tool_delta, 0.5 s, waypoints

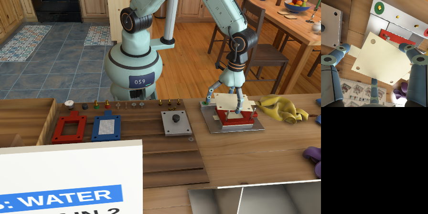R 291 539 720, 0 100 0, 100 0 -4, 125, tips 0 -70 147, 61 34 147, -61 35 147. Base. Camera 681, 3 63 77, 100 -5 0

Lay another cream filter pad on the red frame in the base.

R525539511500500481485t500501501i496498501m504498501 B500500500
